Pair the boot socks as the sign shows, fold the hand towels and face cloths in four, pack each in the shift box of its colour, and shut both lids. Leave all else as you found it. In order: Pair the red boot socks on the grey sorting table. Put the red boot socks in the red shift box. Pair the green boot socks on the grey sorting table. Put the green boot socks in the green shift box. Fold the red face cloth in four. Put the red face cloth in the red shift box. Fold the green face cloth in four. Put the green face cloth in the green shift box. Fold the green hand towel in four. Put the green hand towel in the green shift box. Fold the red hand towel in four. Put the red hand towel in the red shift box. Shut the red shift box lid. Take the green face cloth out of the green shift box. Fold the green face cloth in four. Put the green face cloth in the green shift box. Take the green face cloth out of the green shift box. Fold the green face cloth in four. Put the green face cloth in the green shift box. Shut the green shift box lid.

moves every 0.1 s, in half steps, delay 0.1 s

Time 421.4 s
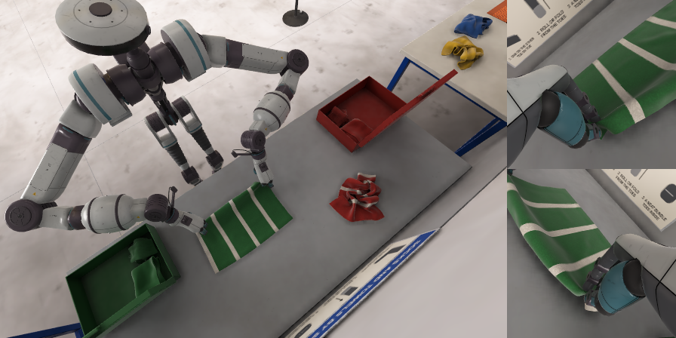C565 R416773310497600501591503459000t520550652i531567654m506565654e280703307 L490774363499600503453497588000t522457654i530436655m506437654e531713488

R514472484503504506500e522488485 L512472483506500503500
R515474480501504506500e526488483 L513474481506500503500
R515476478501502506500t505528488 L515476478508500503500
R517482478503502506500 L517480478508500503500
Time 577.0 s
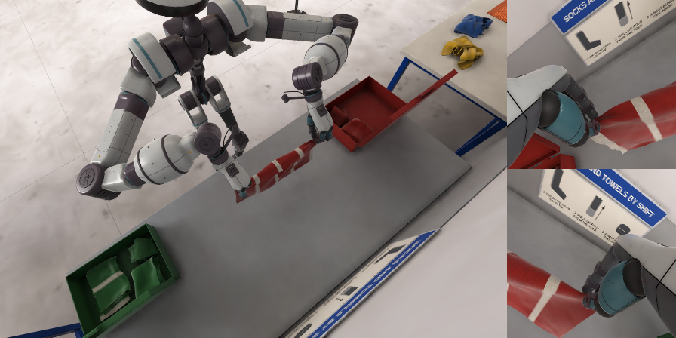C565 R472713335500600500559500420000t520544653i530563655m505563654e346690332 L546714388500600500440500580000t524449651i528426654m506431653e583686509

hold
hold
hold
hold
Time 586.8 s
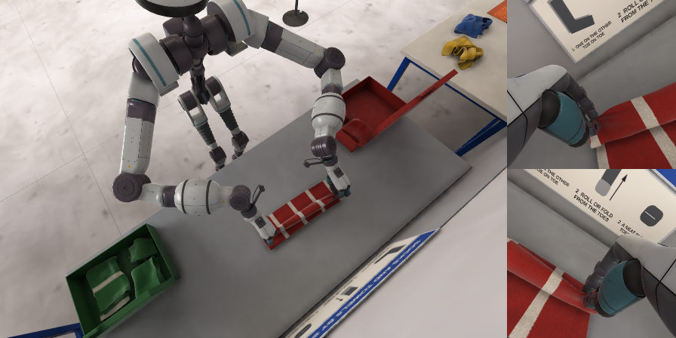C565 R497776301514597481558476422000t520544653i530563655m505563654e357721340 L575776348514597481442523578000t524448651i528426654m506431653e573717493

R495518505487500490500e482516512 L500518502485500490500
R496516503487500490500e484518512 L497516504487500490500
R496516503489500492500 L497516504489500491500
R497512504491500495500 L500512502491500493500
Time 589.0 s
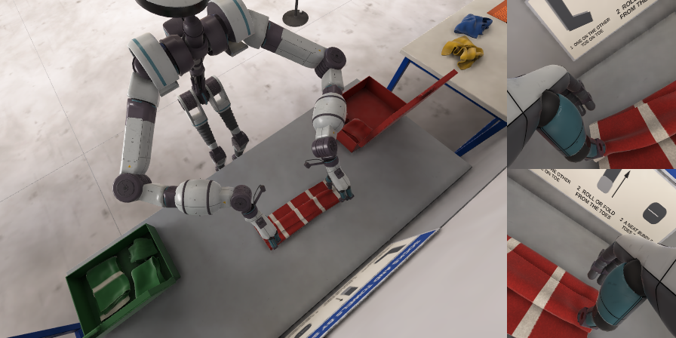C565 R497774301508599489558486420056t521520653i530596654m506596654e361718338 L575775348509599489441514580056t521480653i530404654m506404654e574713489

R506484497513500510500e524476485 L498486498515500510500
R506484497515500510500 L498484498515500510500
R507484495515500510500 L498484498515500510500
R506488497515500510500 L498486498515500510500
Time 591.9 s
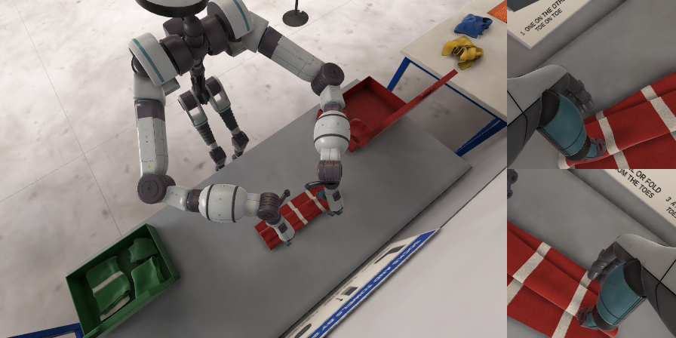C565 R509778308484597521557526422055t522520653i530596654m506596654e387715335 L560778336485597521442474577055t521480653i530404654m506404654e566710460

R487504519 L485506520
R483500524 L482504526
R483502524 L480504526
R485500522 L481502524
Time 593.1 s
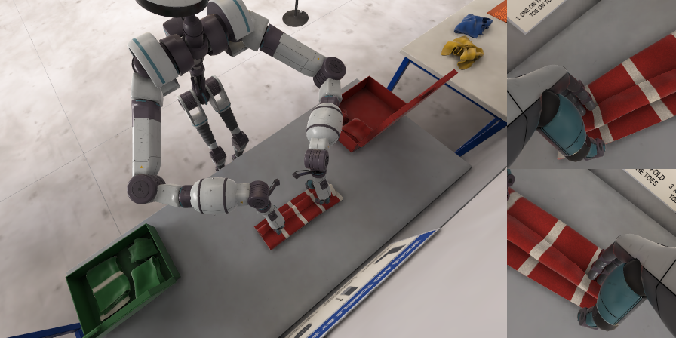C565 R498779322485597520557525422055t522520653i530596654m506596654e375717336 L548779352485597521442475578055t521480653i530404654m506404654e570712473

R483496522e484492498 L483494524
R483496522 L483494524
R485494522 L483494524
R485498524 L483496524
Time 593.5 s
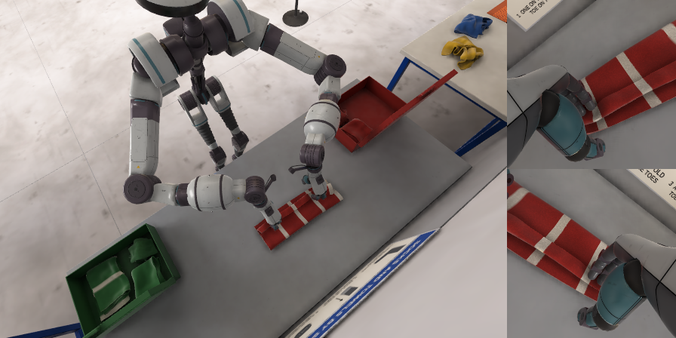C565 R495778327485597520557525422055t522520653i530596654m506596654e371716336 L544778356485597521442475578055t521480653i530404654m506404654e571712477

R483496522 L483498524
R485494520 L483496524
R485492520 L481492524
R487486519 L485484520e509490511
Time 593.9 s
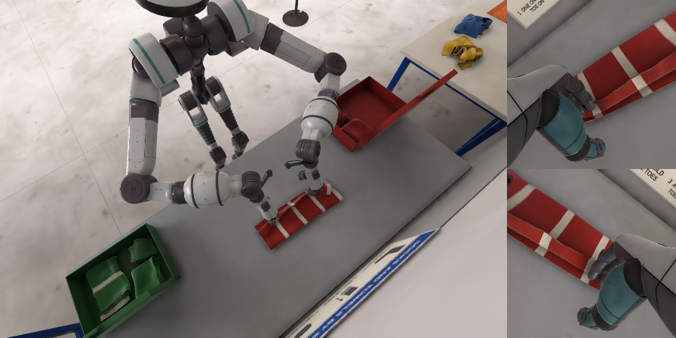C565 R492777331485597520557525422055t522520653i530596654m506596654e368716336 L541777361485597521442475577055t521480653i530404654m506404654e572713481

R490478515 L488480517e509486509
R492472511 L491474511
R495470507 L493472507
R495474505 L495474505
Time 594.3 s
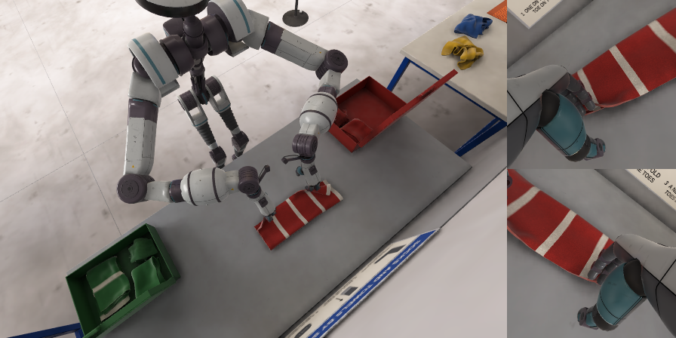C565 R490772334485597520557525422055t522520653i530596654m506596654e366714335 L538772365485597521442474577055t521480653i530404654m506404654e574710482

R498478502 L497476504
R500484502 L500482502
R500488502 L500488500
hold
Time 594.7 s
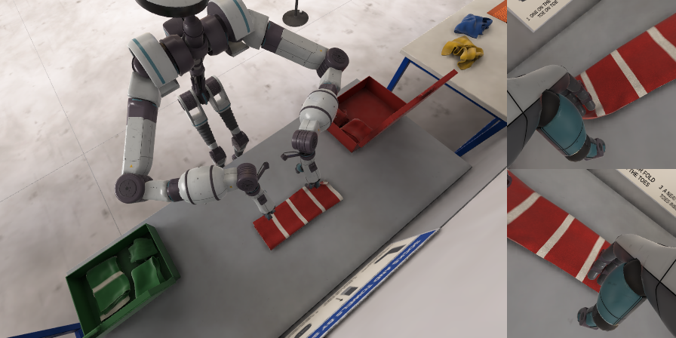C565 R489768335485597521557525422055t522520653i530596654m506596654e366713335 L537768365485597521442474577055t521480653i530404654m506404654e574709482

L500498500
hold
hold
R501498492500490498500t500502500i500499500m500498500 L509498507500502500500
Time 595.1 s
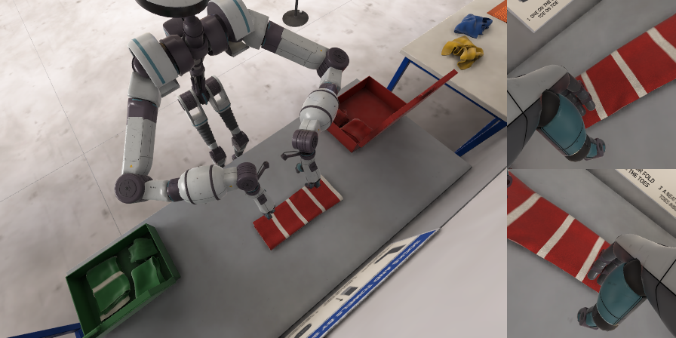C565 R489768335485597521557526422055t522520653i530596654m506596654e366713335 L537767365485597521442474577055t521480653i530404654m506404654e574709482

R504496486498482498500t500505500i500495500m500495500e491486495 L520496517498504500500
R503492478499474496500 L531494526496504499500
R503492476499468496500i500498500m500499500 L536494531496506497500e514484546
R504494472497464496500t500512498i500493499m500497499 L542492532496506497500
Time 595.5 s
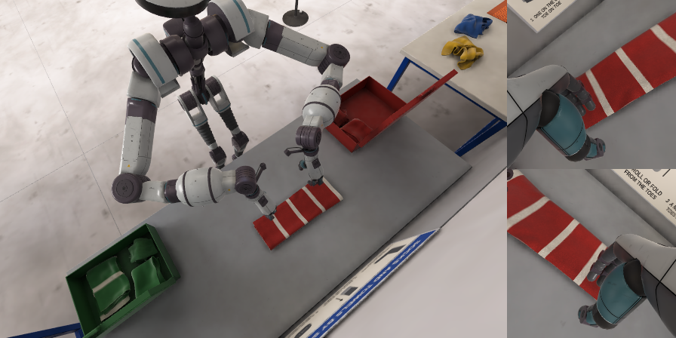C565 R490766331484597517571523434046t522524653i530591654m506592654e363710334 L543766370487597520445476580055t521480653i530404654m506404654e577707490

R504496472497464494500t500499500i500500501m500499500 L540492532496506499500
R504498472499464494500t500506499i500495499m500497499 L538496531498506500500
R504496472497464494500t500495501i500503501m500500501 L538492531498506498500
R504496472497464494500 L539492529496506497500
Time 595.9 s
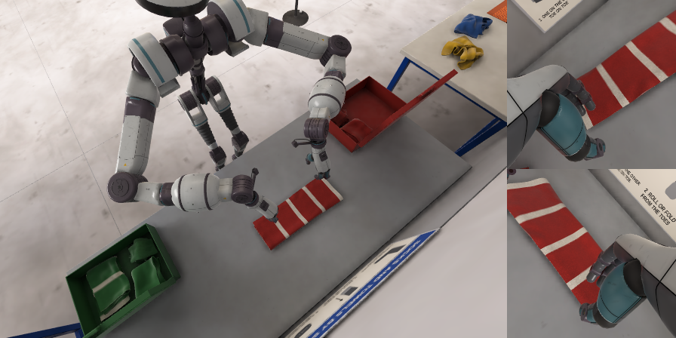C565 R491766324484598509589518458041t522528653i530589655m506590654e361708334 L553765378489598518449479583055t521480653i530404654m506404654e579704500

R501498474497466494500 L536496531496508497500
R503498474497466494500i500501500 L536494531496508499500
R503498476499464494500 L536494531496506499500e506480545
R503498476499464494500 L537496529496506497500
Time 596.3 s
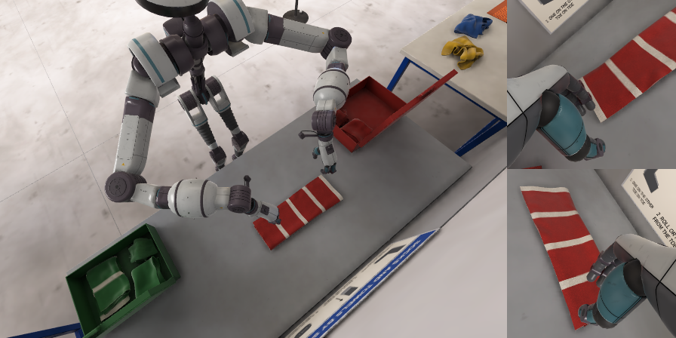C565 R492765319486599504597515480045t522526653i530591655m506591655e360707334 L560764383491598515452482586055t521480653i530404654m506404654e580701510

R503500474501466494500e504492497 L537496529496506497500
R501502476501466494500 L535496529496506499500
R503502476501464494500 L535494529496506499500
R501506478503464494500 L533496528496506497500
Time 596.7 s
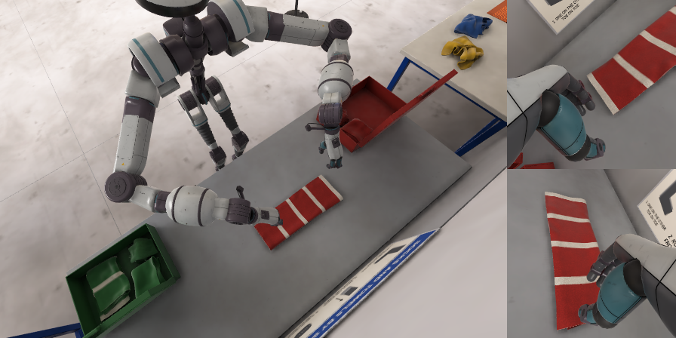C565 R493766313490600500599510510045t522525653i530591655m506591655e362706333 L568762390494599513457486589055t521480653i530404654m506404654e580698519

R501506476503464492500 L533496528496506497500
R501506478501464492500 L531496528496506499500
R503506478501464494500 L531496526496506499500
R503508478501464494500 L533496528496506497500
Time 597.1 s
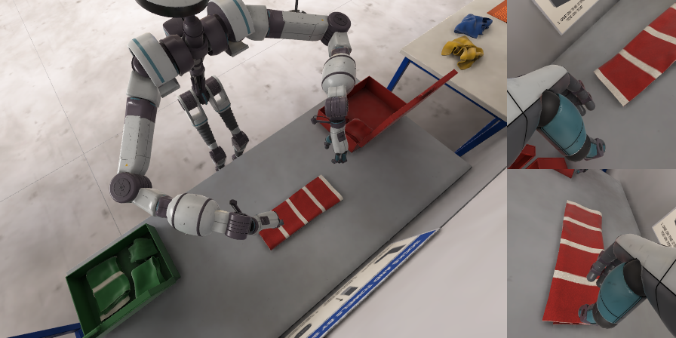C565 R493767309495600499594505533045t522525653i530591655m506591655e366709333 L574762395495599510460489591055t521480653i530404654m506404654e580696528

R503510478503466494500 L531498526494506497500
R503508480503470496500e533502496 L527498524496506499500
R500506484501472496500e529498496 L521498521496506499500e498484528
R500506488501478496500 L518498516
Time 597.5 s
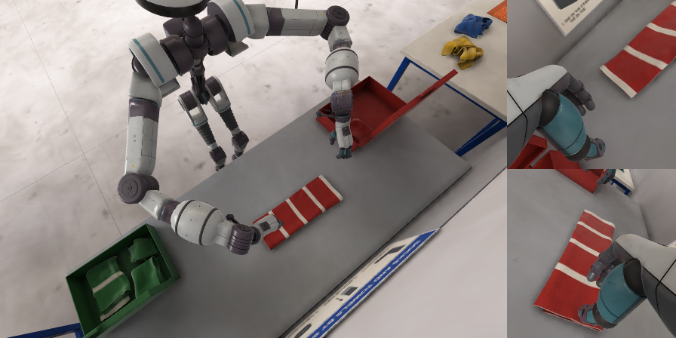C565 R494769305500600500583500556045t522525653i530591655m506591655e372710333 L581761401497600507465493593055t521480653i530404654m506404654e579693535

R499504492500486498500 L511498511498502500500
R501504496 L505500505
hold
R500500500500500500500
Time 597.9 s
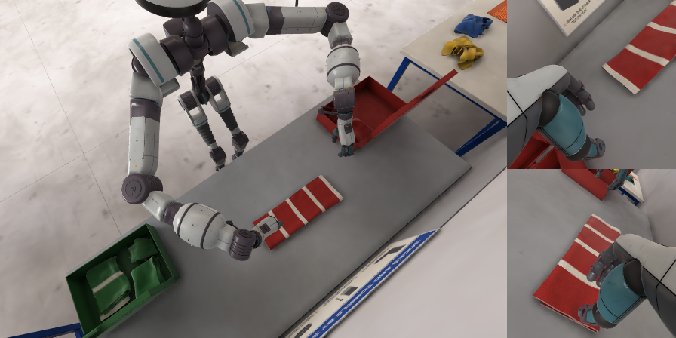C565 R494769304500600500580500559045t522525653i530591655m506591655e375710333 L582761402497600506465493594055t521480653i530404654m506404654e579692537

L500500500
hold
R500502500 L498498502
R502506500 L491494507
R504512503 L482488514500498500500
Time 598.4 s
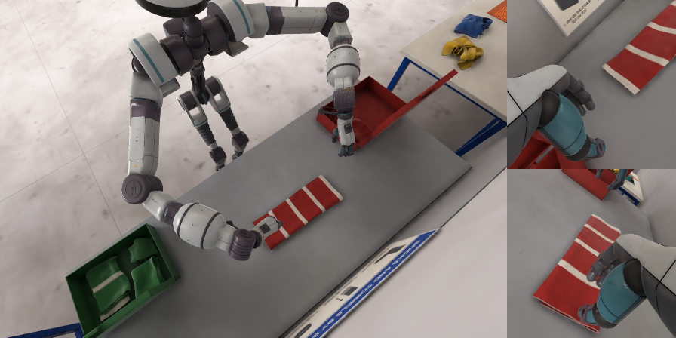C565 R494770304500600500580499560045t522525653i530591655m506591655e375711333 L581760402497600506465493594055t521480653i530404654m506404654e579692538

R503518504 L471482522502498500500
R503522504 L462478527502498500500
R504524503502500498500 L458476531502496500500
R504522503 L457478533
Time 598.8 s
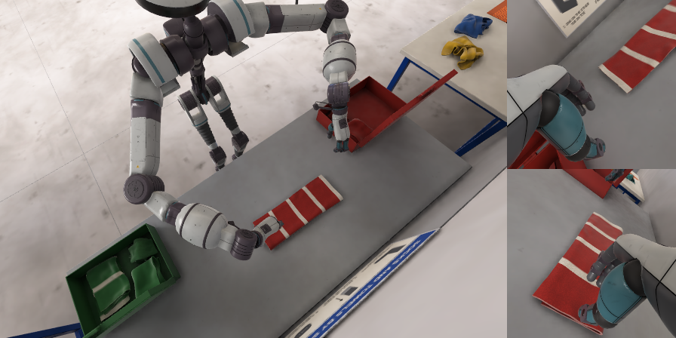C565 R495774305501600501580499560045t522525653i530591655m506591655e376713334 L573756408497600507463492593055t521480653i530404654m506404654e578689543

R504522503 L457480533502498500500
R504518503 L457482533502496502500
R502518502 L457484535
R502516502 L459486535502498500500
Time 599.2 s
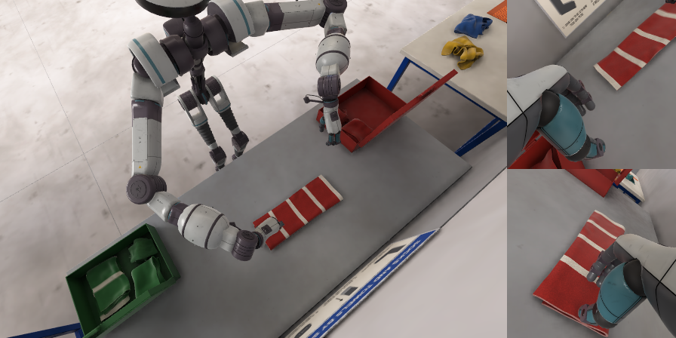C565 R495778305501600502580498560045t522525653i530591655m506591655e377715335 L564752415497600508461492592055t521480653i530404654m506404654e577687549

R502514502 L459486535504498501500
R500514502 L459486535
R500512500 L462490531502498502500
R500510500 L468494528e494484517
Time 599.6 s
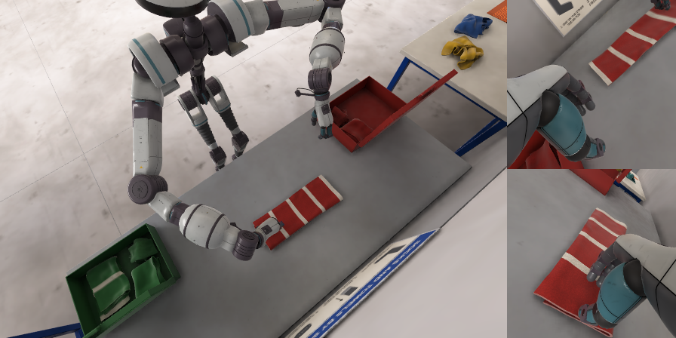C565 R496781305501600502580498560045t522525653i530591655m506591655e377717335 L555749423497600509460490591055t521480653i530404654m506404654e575684554

R500506500 L477494523
L484496516502498500500
L491500507
R500502500
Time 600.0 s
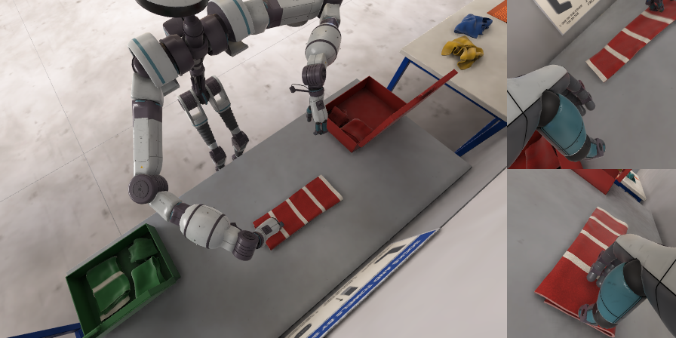C565 R496782305501600502580498560045t522525653i530591655m506591655e377717336 L551748426496599510459490590055t521480653i530404654m506404654e574682556

L500500500
hold
hold
R500502500
R500506500
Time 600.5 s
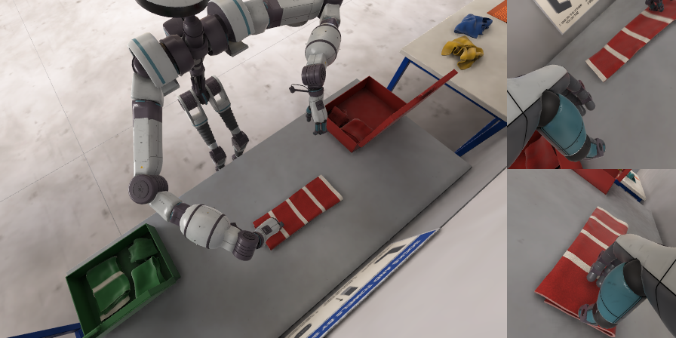C565 R496782306501600502580498560045t522525653i530591655m506591655e377717336 L551748426496599510459489590055t521480653i530404654m506404654e574682556

R500508500
R500506500
R500506500
R500508500
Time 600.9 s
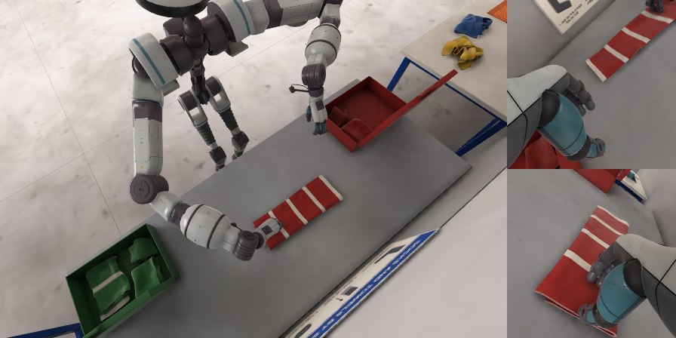C565 R496784306501600502580498560045t522525653i530591655m506591655e378718336 L551748426496599510459489590055t521480653i530404654m506404654e574682556

R500508500
hold
R500506500
hold
Rt500499500m500501500
hold
Rm500501499
hold
R500506500t500501500i500497500m500499500
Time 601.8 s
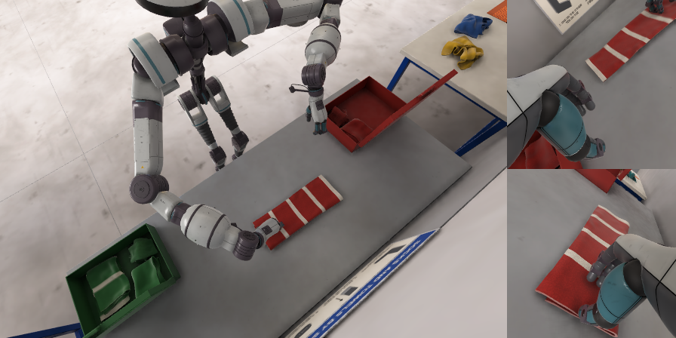C565 R496784306501600501580498560045t521525653i530591655m506591654e378718336 L551748426496599510459489590055t521480653i530404654m506404654e574682556

R502506500t500505500i500494500m500497501
R504506503
R504506503i500494499m500496500
R503506504t500505500i500493500m500495500
R505506505m500495500
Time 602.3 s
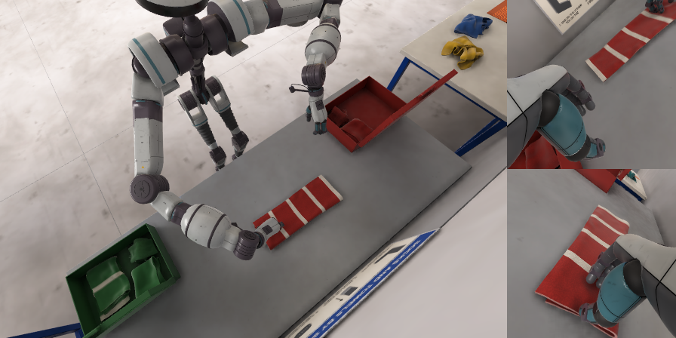C565 R496784306501600501580498560038t521528653i530585655m506587654e378718336 L551748426496599510459489590055t521480653i530404654m506404654e574682556

R506508503t500505500i500495500m500495500
R506508503t500505500i500493500m500495500
R505506505500500498500t500506499i500493499m500495500
Rt500506499i500493499m500495500
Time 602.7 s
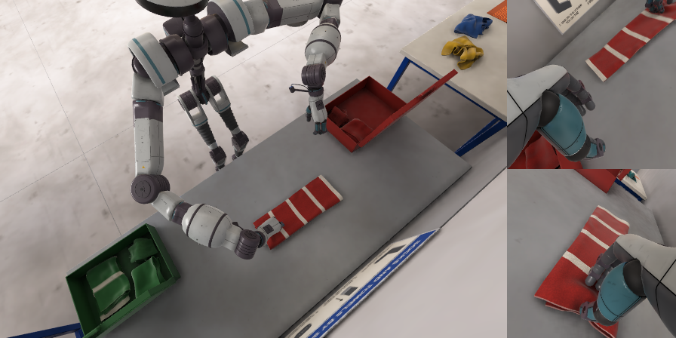C565 R497784307501600501580498560029t521531654i530579655m506581654e379718336 L551748426496599510459489590055t521480653i530404654m506404654e574682556

R504508503t500506499i500493499m500495500
R506506503t500505500m500495500
R505506505i500495500m500495500
R505508505t500505500i500494500m500495500
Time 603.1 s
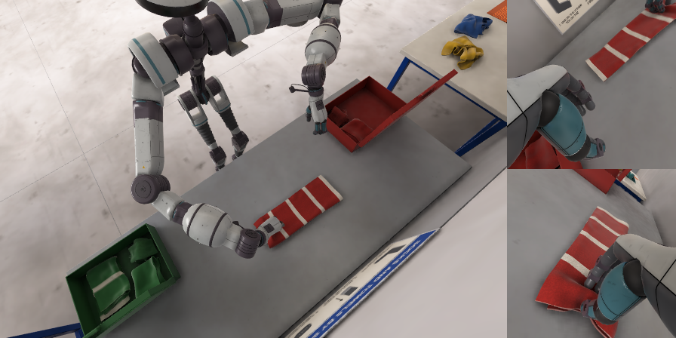C565 R498784308502600501580498559019t521535653i530573655m506576654e379718336 L551748426496599510459489590055t521480653i530404654m506404654e574682556

R506508503t501506500m500495500
R506506503t501502500i500494500m500495500
R505508505i500493500m500495500
Ri500493499m500494499
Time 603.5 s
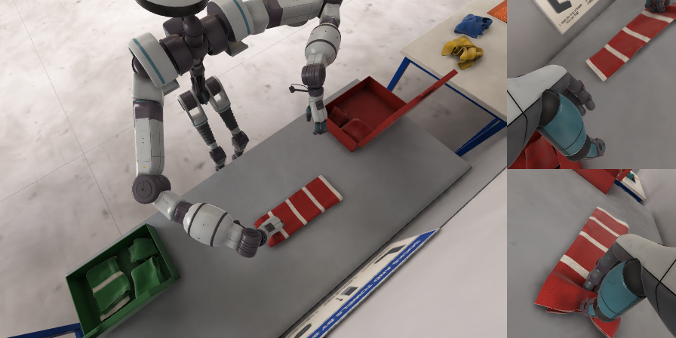C565 R499784308502600501580498559014t521535654i530568655m506571655e380719336 L551748426496599510459489590055t521480653i530404654m506404654e574682556

R502506502i500493498m500494499
Rm500494499
R500508500m500495500
Rm500495500
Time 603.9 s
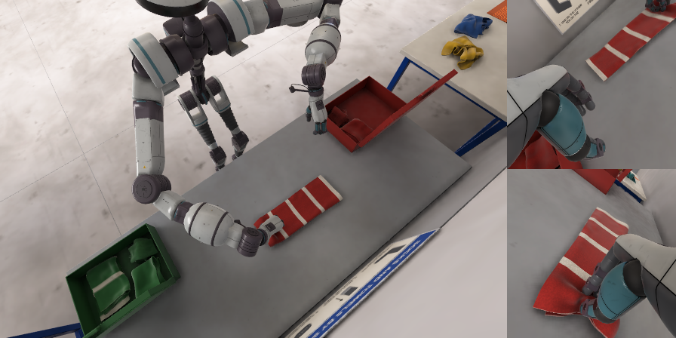C565 R500784309502600501580498560009t521532654i530559654m506565655e380719336 L551748426496599510459489590055t521480653i530404654m506404654e574682556

Rt501514497i500497499m500498499
Rt502526493i499490496m500495496
Rt503537488i499483492m501491494
R500506500t504538487i499481491m501490495
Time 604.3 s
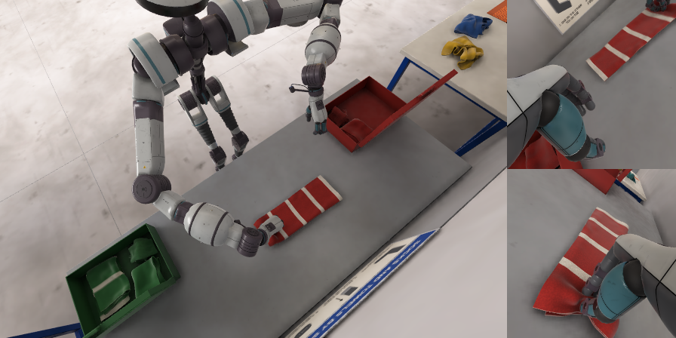C565 R499784308502600501580498560003t521536654i529559654m506562653e380719336 L551748426496599510459489590055t521480653i530404654m506404654e574682556

hold
Rt504535487
Rt504535487m501492496
R502500500m501491496
R502492502500500502500t504535487
